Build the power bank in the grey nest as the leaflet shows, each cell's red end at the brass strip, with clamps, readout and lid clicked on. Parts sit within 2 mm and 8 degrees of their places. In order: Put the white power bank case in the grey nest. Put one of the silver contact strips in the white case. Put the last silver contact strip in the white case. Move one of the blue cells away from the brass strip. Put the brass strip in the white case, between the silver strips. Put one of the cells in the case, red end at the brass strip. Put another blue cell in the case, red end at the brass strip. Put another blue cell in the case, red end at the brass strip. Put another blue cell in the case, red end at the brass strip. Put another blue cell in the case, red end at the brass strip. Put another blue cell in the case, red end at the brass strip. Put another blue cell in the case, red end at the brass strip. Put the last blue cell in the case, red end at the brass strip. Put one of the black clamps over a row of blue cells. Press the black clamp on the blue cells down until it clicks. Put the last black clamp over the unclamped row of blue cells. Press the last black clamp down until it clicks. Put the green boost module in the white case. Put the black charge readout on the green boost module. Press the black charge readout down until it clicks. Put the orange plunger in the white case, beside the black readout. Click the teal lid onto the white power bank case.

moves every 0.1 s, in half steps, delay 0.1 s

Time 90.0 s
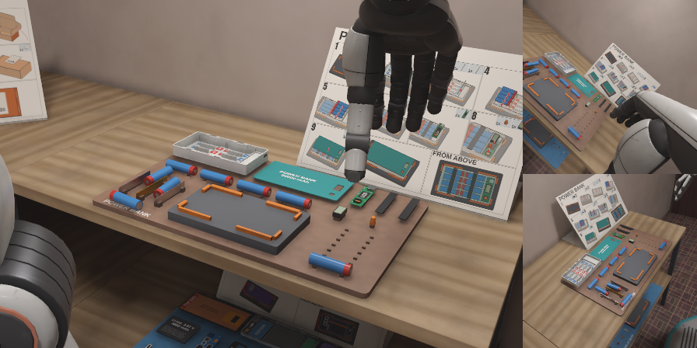C526 R535567414499600500535500594136t521485675i530648677m506649678r482650673l460647646e427503362

hold
Ri499500500m500497500
Ri497500500m500473498r500485502l500497502
Ri494500500m501438479r501441491l502469509
Ri493500499m502424446r502417458l509424494
Rm503446440r503431425l510415454
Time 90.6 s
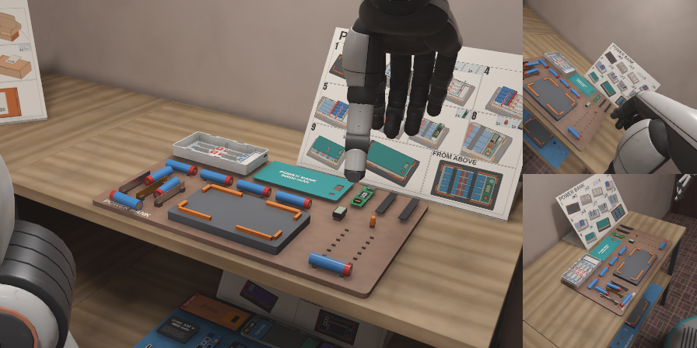C526 R535567414499600500535500594118t521484675i525648677m506599665r483606670l462625654e427503362

Rm502478458r502470436l506447436
Rl501486452
Rm500499491r501500492l500500482
Ri500501500m500500494r501500497l501502492
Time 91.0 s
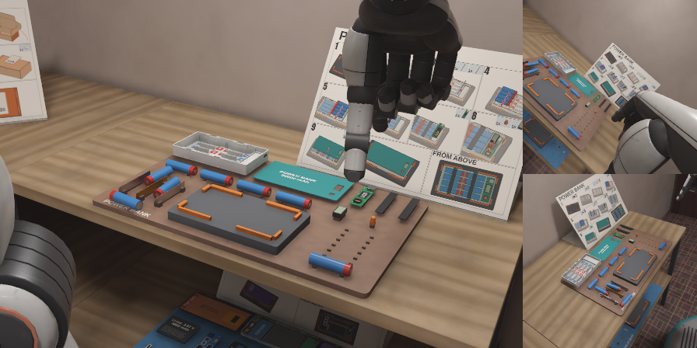C526 R535567414499600500535500594097t521484675i522643678m509562611r485557596l469554591e427503362

R499496503t500506501i500496500
R497490510t500511501i500490500
R492486520t500513501i500488500
R486488533500502500500t500512500i500496500
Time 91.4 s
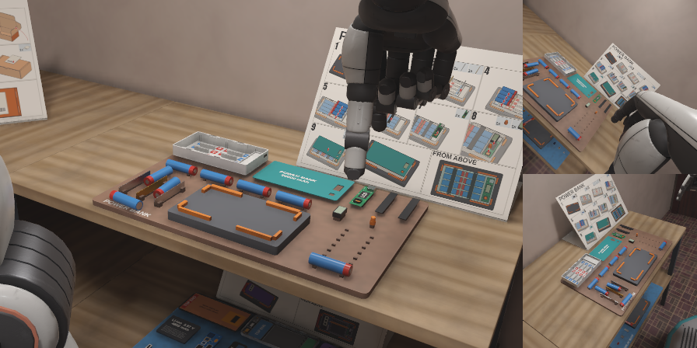C526 R534566415499600500535500594084t522493676i522635678m509562606r486557594l470556585e427503362

R480496545t500505500i500497500
R478504557
R472512571502502499500t500506501i500490501m500500498r500500498l500500498
R466518584502504499500t500502500i499500500m500500499r499500500l500500499
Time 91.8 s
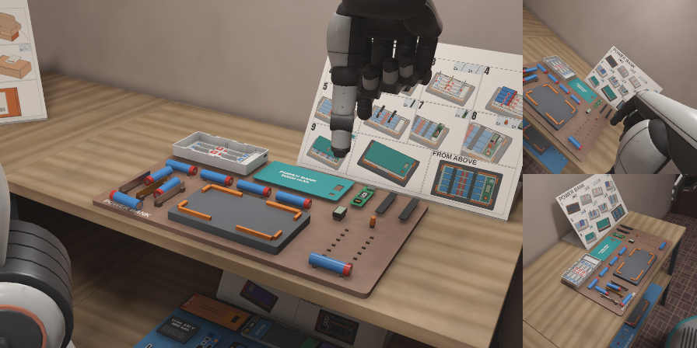C526 R530566426499600499536501593074t522500677i522630678m509562606r486557594l470556585e427504358

R462522596502504499500t500508500i500495500m500500498r500500499l500500499
R457528607502504499500t500499499i500504499m500500501r500500501l500500501
R455534612504504499500t500498500
R454540614504504499500
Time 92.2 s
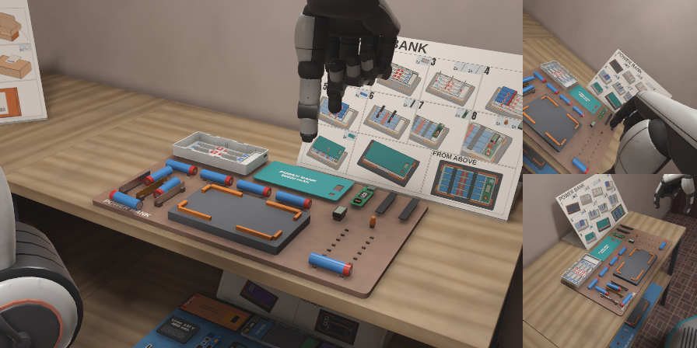C526 R522571447498600498539502592068t522506676i522627678m509562605r486557593l469556584e432503355

R454544616504504499500l501500500
R454546614506504498500
R452548615506504498500
R452548615504504499500
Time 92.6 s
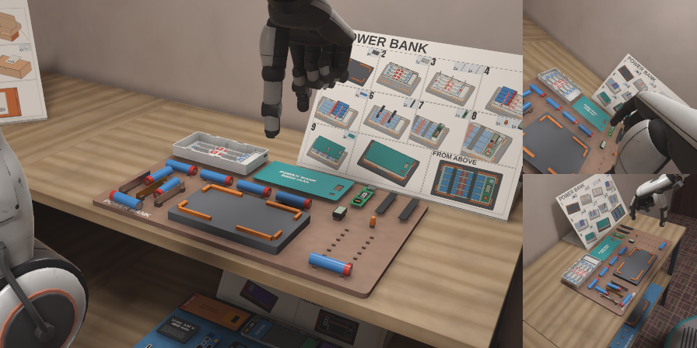C526 R512581472499600498542502591072t522503677i522630678m509562606r486557594l470556585e442502362

R456548614504504501500
R454548616506504500500
R454550614
R453548612504504499500
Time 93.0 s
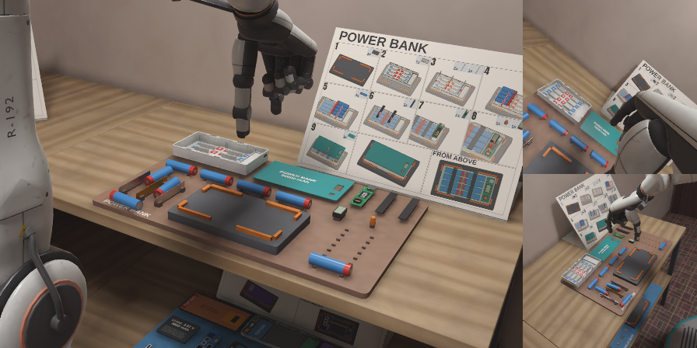C526 R502592497499600498545502589072t522503677i522630678m509562606r486557594l470556585e450502378

R454548610
R459548604504504501500
R463550594504504501500
R468548584504504501500
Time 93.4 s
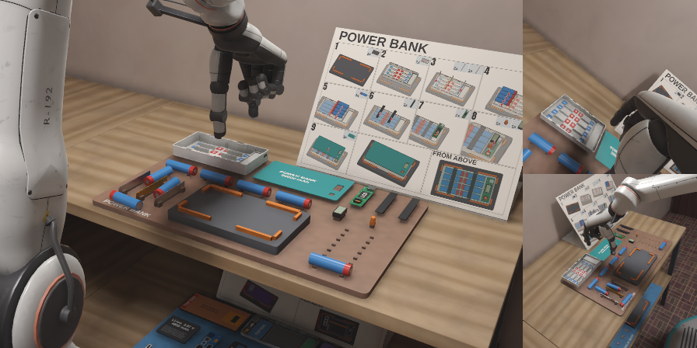C526 R493602520499600498548502588072t522503677i522630678m509562606r486557594l470556585e454508397

R472546570
R477542555504502499500
R485536541
R491530529
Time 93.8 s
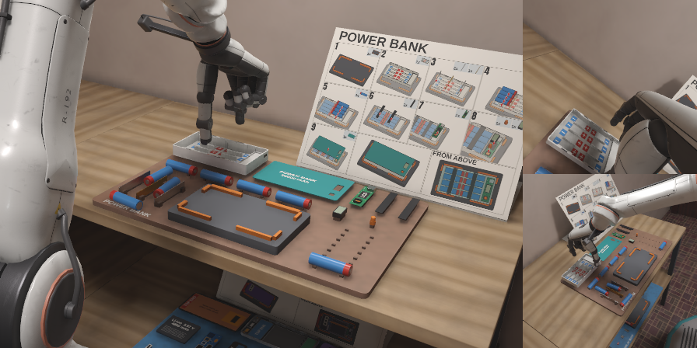C526 R487612535500600498549502587072t522503677i522630678m509562606r486557594l470556585e454514410

R495524517
R498518505
R500512500
R501508497
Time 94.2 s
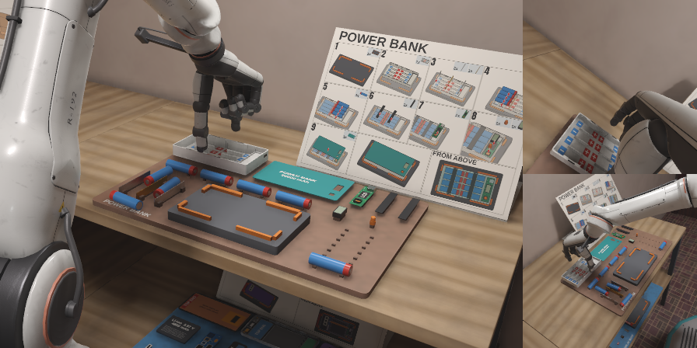C526 R485617538500600499549501587072t522503677i522630678m509562606r486557594l470556585e454516413

hold
R501500497
hold
hold
R501498497
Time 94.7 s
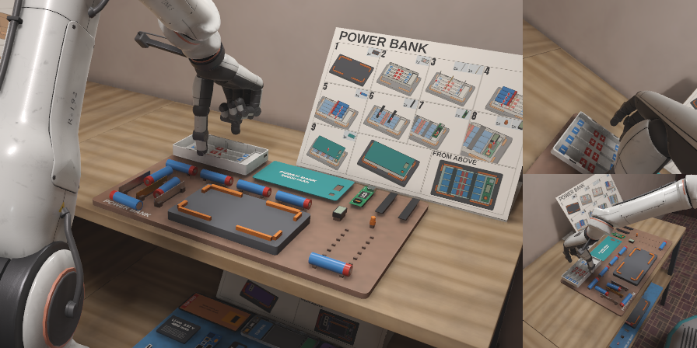C526 R486618538500600499549501587072t522503677i522630678m509562606r486557594l470556585e455516413

hold
R501496497
R501496496
hold
R501498497
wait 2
R501500497500502500500
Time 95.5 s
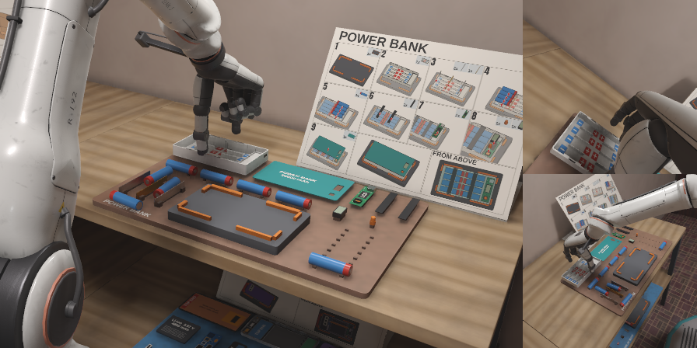C526 R486618538500600499549501587072t522503677i522630678m509562606r486557594l470556585e455516413

R501504496
R501510496
R501516496
R501520497
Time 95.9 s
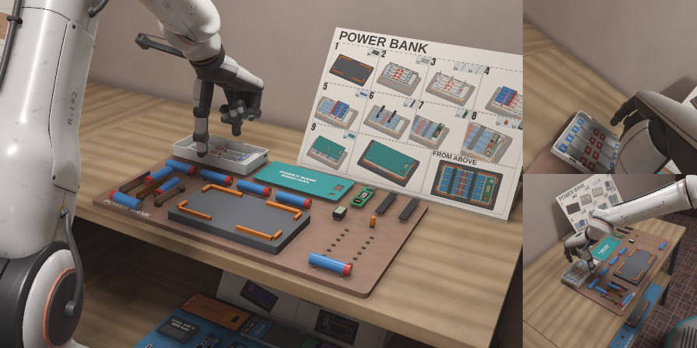C526 R486620538500600499550501587072t522503677i522630678m509562606r486557594l470556585e455516413

R501518497
R501514497
R501512497
hold
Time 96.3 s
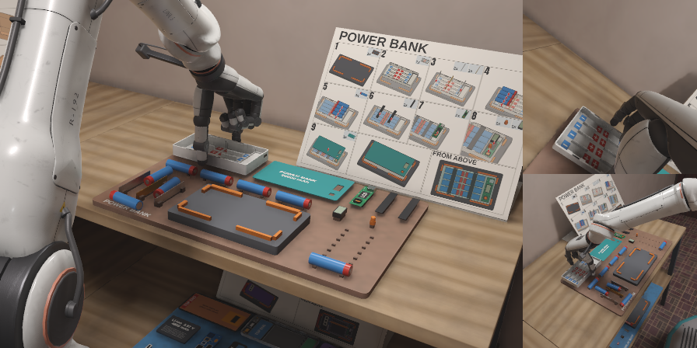C526 R486624538500600499550501587072t522503677i522630678m509562606r486557594l470556585e455517414

hold
R499498498
Rt500503500i500496500
Rt500504500i500494500
Rt500504500i500494500
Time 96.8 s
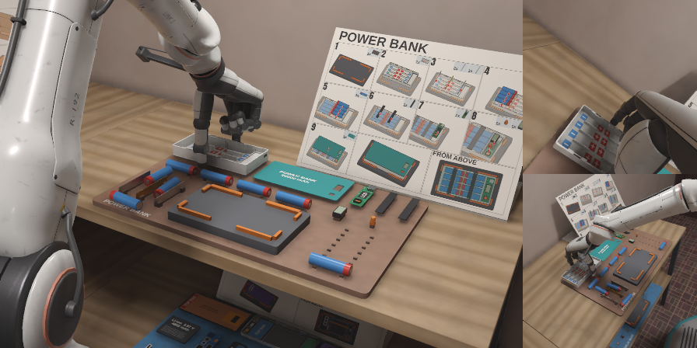C526 R486625538500600499550501587069t522504677i522627678m509562606r486557594l470556585e455517415

Rt500504500i500494500
Rt500504500i500494500
Rt500504500i500494500
Rt499500500i500499500
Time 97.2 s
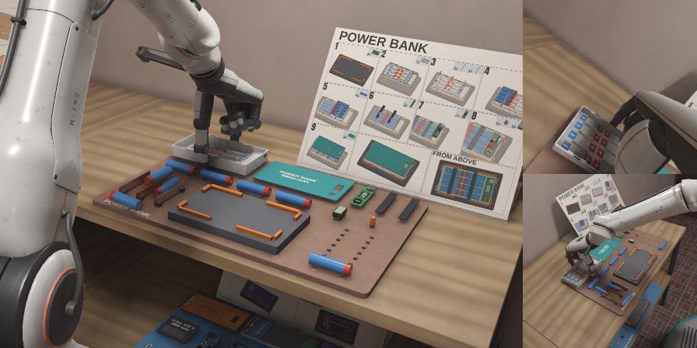C526 R486625538500600499550501587061t522509677i522620678m509562606r486557594l470556585e455517415

Rt500504500i500495500m500500499r500500499l500500499
Rt500509500i500491500m500499495r500500496l500500496
Rt501512500i501488500l501500496
Rm500500495r500500496l501501496
Rt501513500i501488500m500500495r500500496l501501496
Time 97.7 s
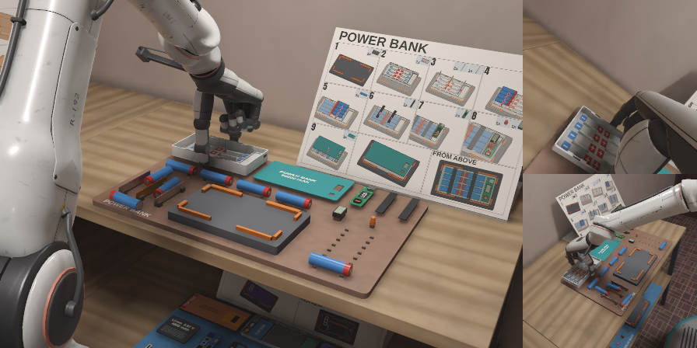C526 R486625538500600499550501587059t522509677i522619678m509561600r486557590l470556581e455517415

Rt500513500r500500496
Rm501500496r500501496l500501497
Rm501500496r500501496l500501497
R501496497
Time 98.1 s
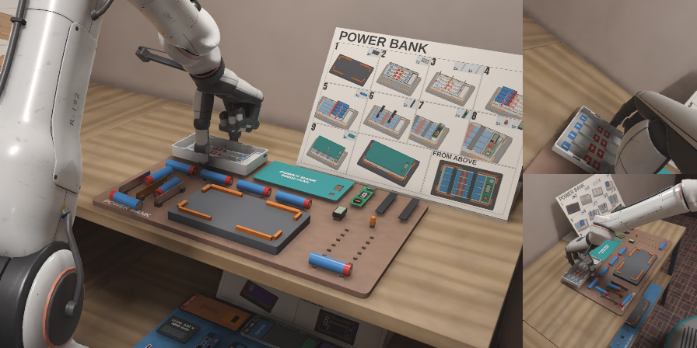C526 R486625538500600499550501587059t521510677i522619678m509561595r486557584l470558576e455517415

R503486490m500500496r499501496l500501497
R503474480
R507464459m500501497r499502498l500501498
R513464440
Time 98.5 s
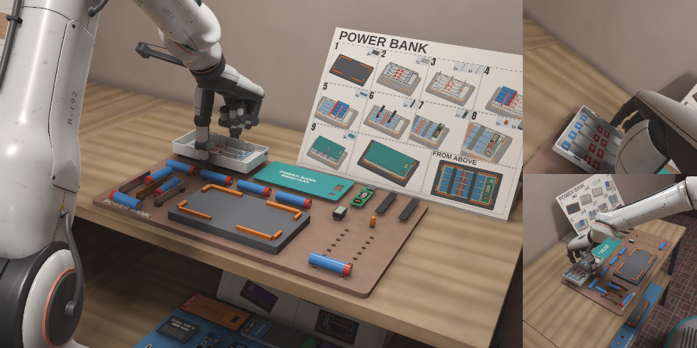C526 R487620533500600499550501587059t521510677i522619678m509562591r486558581l469559573e454514410

R517476417m500502499r500502499l500501499
R519490404
R519496393
R521496393
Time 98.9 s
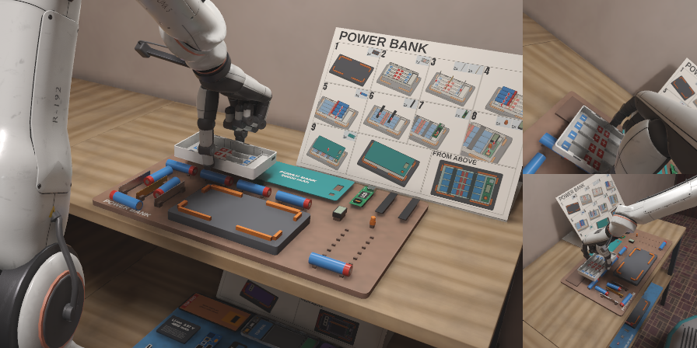C526 R490617514500600500550500587060t521510677i522619678m509564590r486560580l469560572e453506393

R522498390
R521500393
R521500393
R518498402
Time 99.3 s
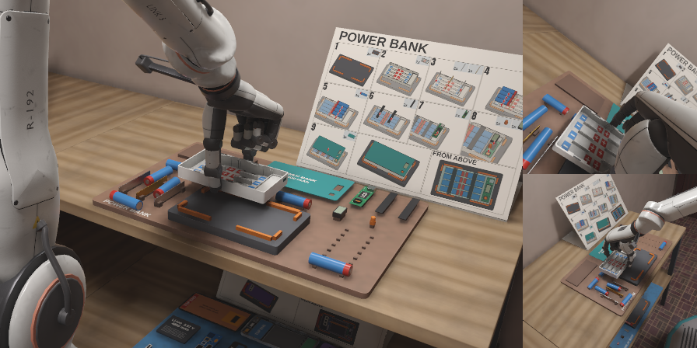C526 R495617491500600501550499587060t521510677i522619678m509564590r486560580l469560572e449502376

R515500418
R512502438
R507504461
R504506482
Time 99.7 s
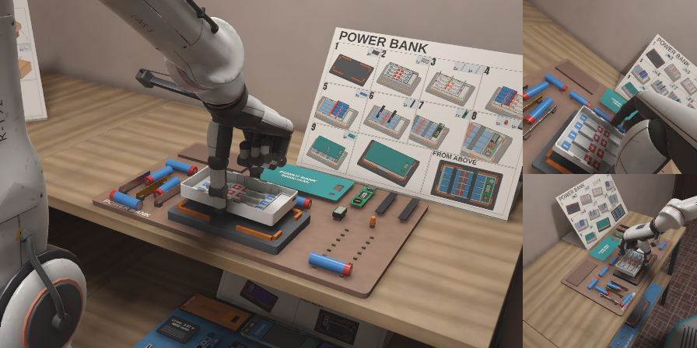C526 R497618477500600501550500587060t521510677i522619678m509564590r486560580l469560572e445501365

R504504492
hold
hold
R500500500
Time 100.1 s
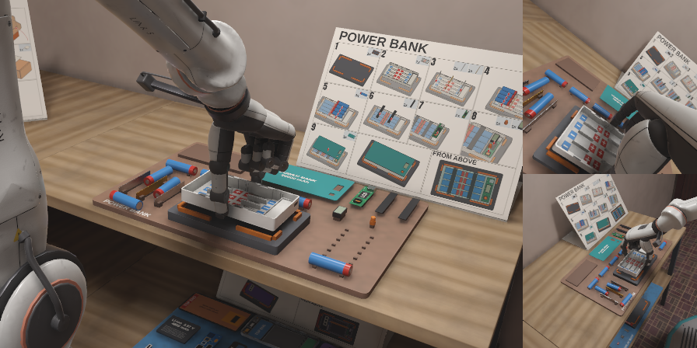C526 R497618476500600499550501587060t521510677i522619678m509564590r486560580l469560572e445501366

hold
R500502500499502498500
R498506501499502496500
R498510501499502496500t502513500i500488499m500501499r499501499
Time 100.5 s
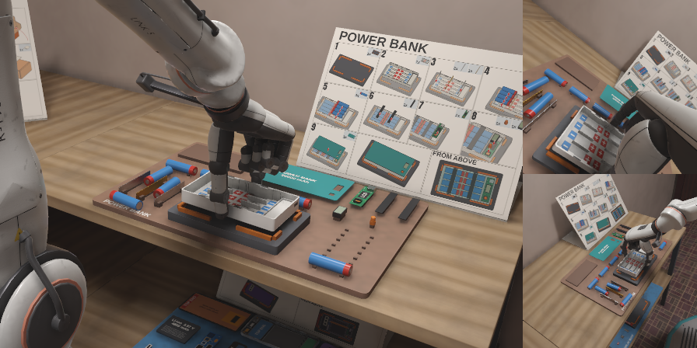C526 R497619476501600499551501586060t521510677i522619678m509564590r486560580l469560572e445501366

R499510498
R499508498
R500508500
R500508500
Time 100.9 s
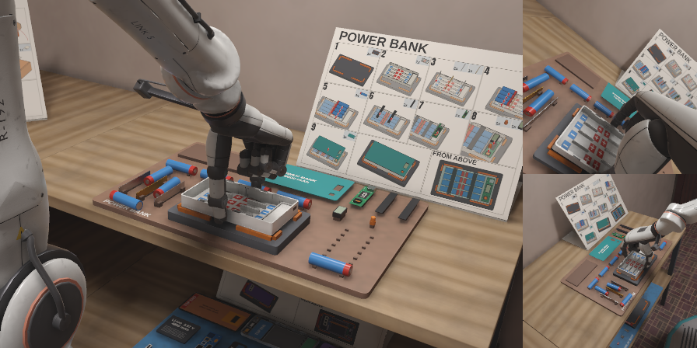C526 R497621476502600498551500586061t522509677i521618678m509565589r485561579l469560572e446501367

R502510499t500509500i501492500
Rt501502500i500497500
Rt501499500i500501500
R499498498t501499500i500501500
Rt501498500i500502500
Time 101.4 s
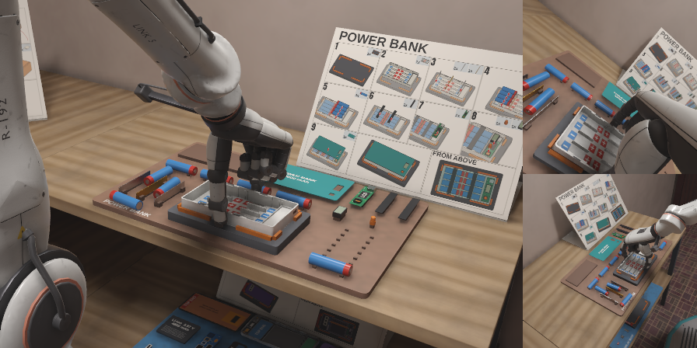C526 R497622476502600498551501586063t522508677i521620678m509565589r485561579l469560572e446501368

Rt500498500i500502500
Rt500494500i500508500m500499503r500499502l500499502
Rt499496500i500508500m500498509r500498506l501497504
Rt499498500m500497510r500498505l501497508
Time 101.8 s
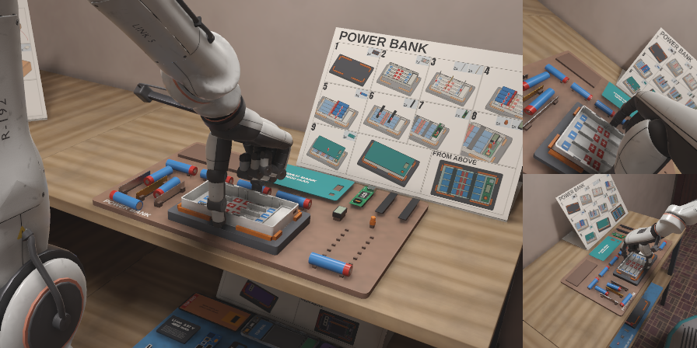C526 R497622476502600498551500586070t522504677i521626678m509564591r485560581l468559573e446501368

Rt499501500m499498510r500498509l501499504
Rm499500507l500500502
Rm500501505r500499507l501500502
Rm500501503r500500503
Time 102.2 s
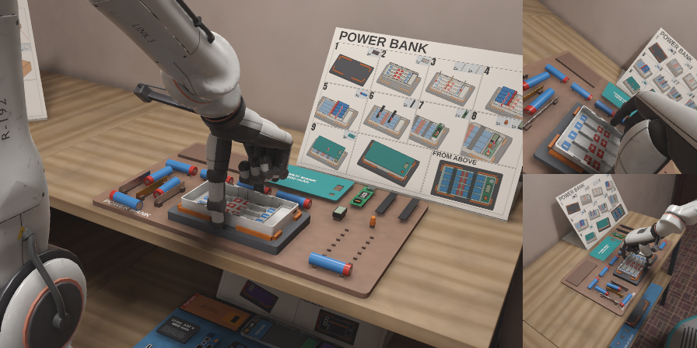C526 R497622476502600498551500586070t521504677i521629678m509562603r486557590l469557579e446501368

Rm500500502r500500502l501500502
Rr500500501l500500502
Rl500500502
Rl500500502
R500500500l501499502
hold
R500500500
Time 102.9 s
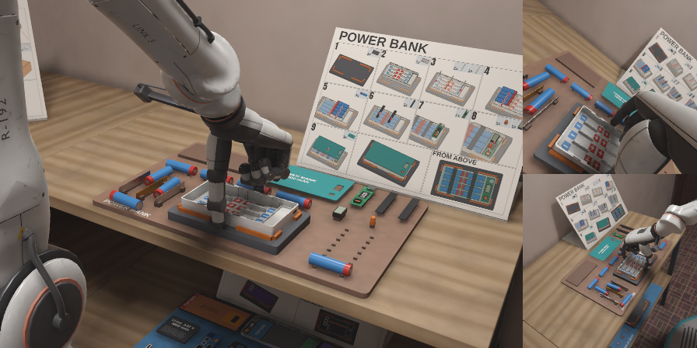C526 R497622476502600498551500586070t521504677i521629678m509562605r486557594l470556584e446501368

hold
hold
R499488498
R497476499i500498500
R491468505t500501500i500499500
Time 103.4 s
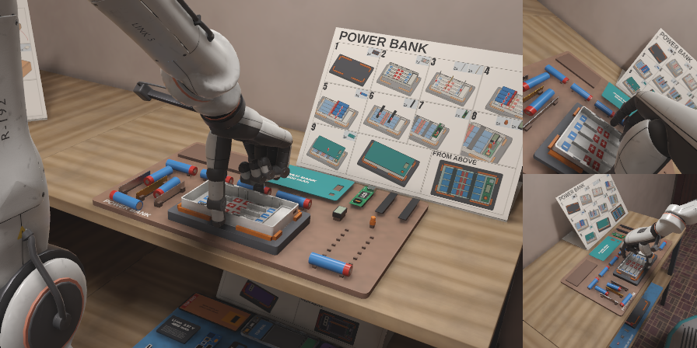C526 R497620476502600498551500586070t521504677i521629678m509562605r486557594l470556584e445501367

R481470511
R456482524501498502500
R431494538
R416500545
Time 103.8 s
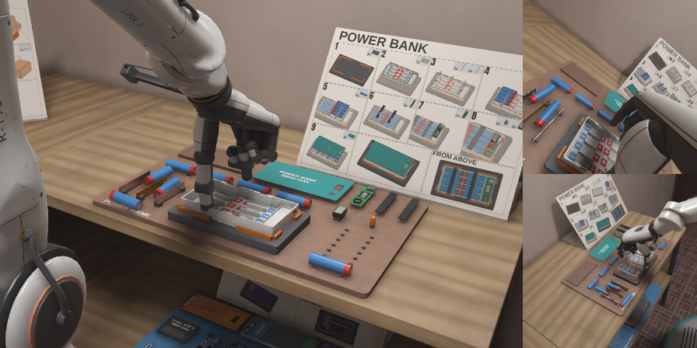C526 R488616482502600499551500586069t521504677i521628678m509562605r486557594l470556584e445501366

R412502546501498502500
R414510546501498504500
R422518543
R444522528
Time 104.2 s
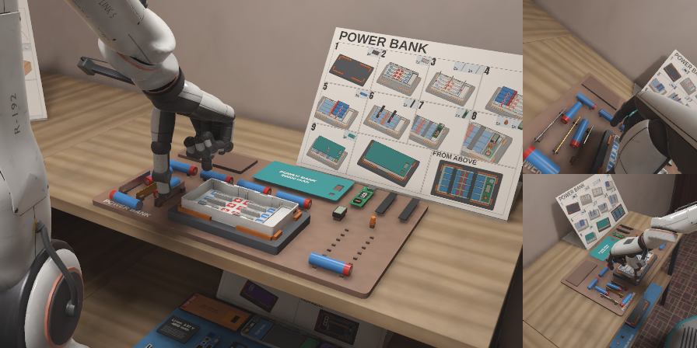C526 R470618491501600499550500586069t521504677i521628678m509562605r486557594l470556584e446502372

R469520515501498504500
R491512503
hold
hold
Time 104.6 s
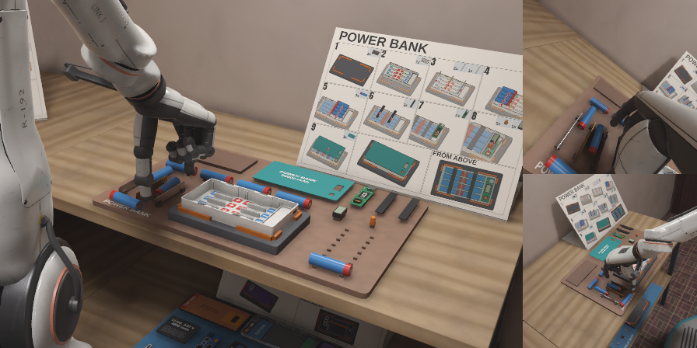C526 R466621494500600499550501587069t521504677i521628678m509562605r486557594l470556584e446502375

R502498499
hold
R501504497
R501508497
R501514497
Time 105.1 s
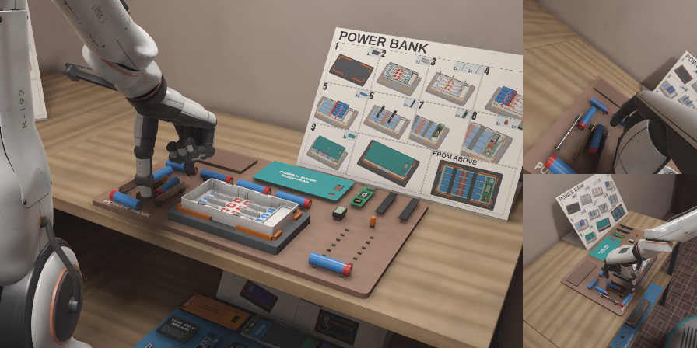C526 R466622494500600499550501587069t521504677i521628678m509562605r486557594l470556584e446502376

R499516498
R499514498
R501510497
R501506497
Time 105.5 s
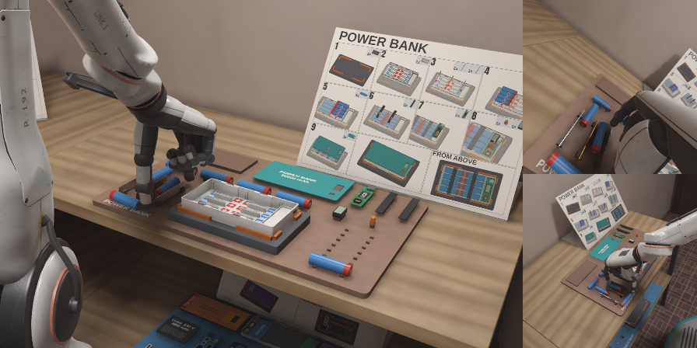C526 R466625494500600499550501587069t521504677i521628678m509562605r486557594l470556584e446502378

hold
hold
Rt500503500i500496500
Rt500505500i500494500
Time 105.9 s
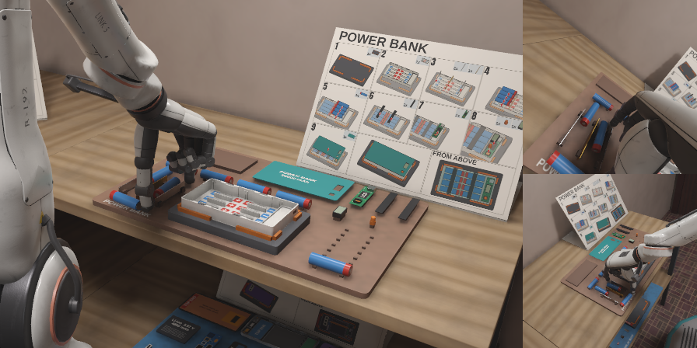C526 R466626493500600499550501587068t521505677i521627678m509562605r486557594l470556584e446502378

Rt500505500i500494500
Rt500505500i500494500
Rt500504500i500494500
Rt500504500i500494500
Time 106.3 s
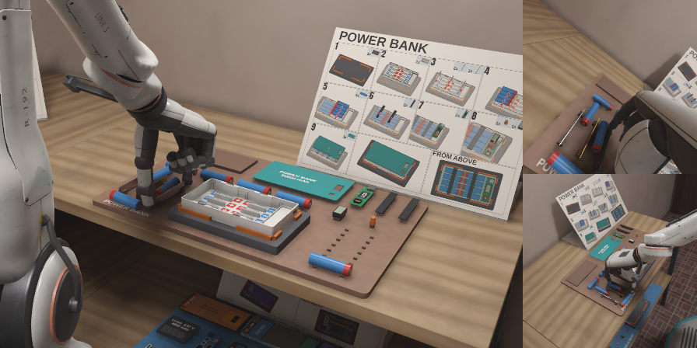C526 R466626493500600499550501587058t521511677i521619678m509562605r486557594l470556584e446502378

Rt500499500i500499500
Rt500503500i500497500m500500499r500500499
Rt500505500i501495500m500500495r500500496l500500496
Rt500506500l501500496
Rt500506500i500494500m500500495r500500496l501501496
Rm500500496r500500496l501501497
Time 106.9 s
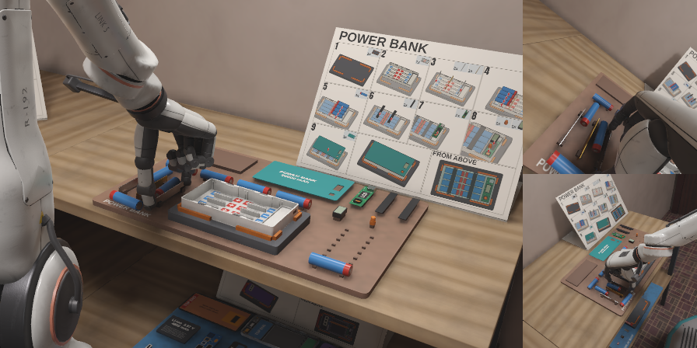C526 R466626493500600499550501587057t521512677i522617678m509562601r486557590l470556581e446502378

Rm500500496r500501496l500501497
R502496499m500500496r500501497l500501497
R503486497
R509474495m500501498r500502498
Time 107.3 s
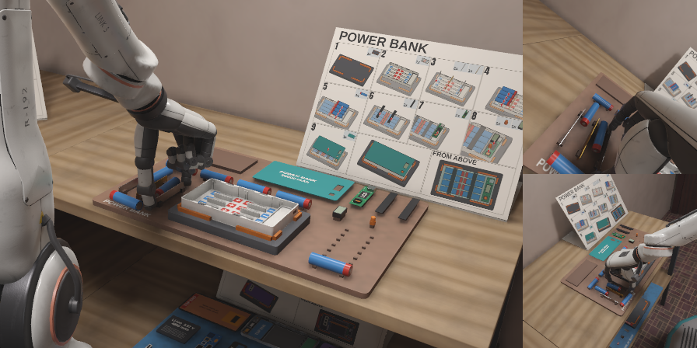C526 R466625493500600499550501587057t521512677i521617678m509562596r486557586l470557577e446502377

R526460484
R546452473498502501500
R565454462497500503500
R581464454495500504500
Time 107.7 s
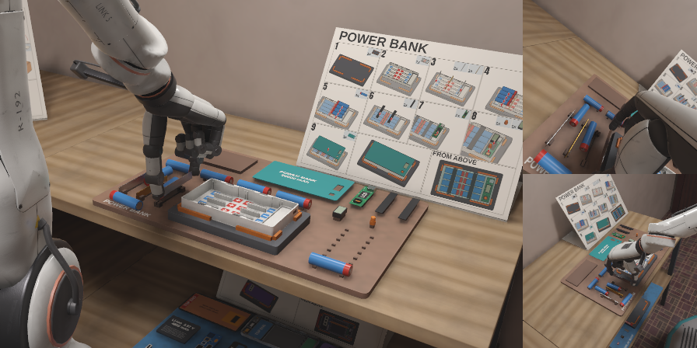C526 R473617490499600499550501587057t521512677i521617678m509563594r486559584l469558576e446501369

R591480451494500502500
R593492450
R594500447496500499500
R588500449494500500500
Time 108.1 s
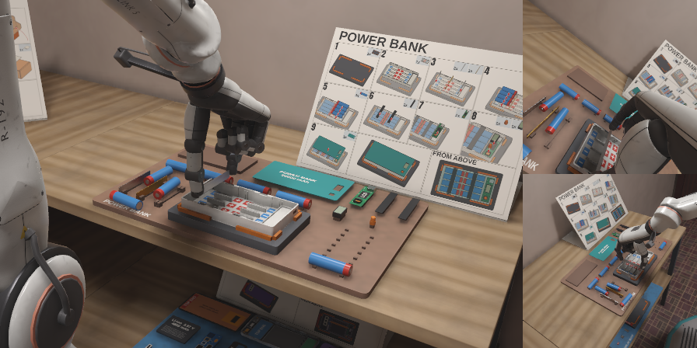C526 R492613479497600497550505587057t521512677i521617678m509563594r486559584l469558576e445501365

R579502455
R565504462496500499500
R541506477
R521506488
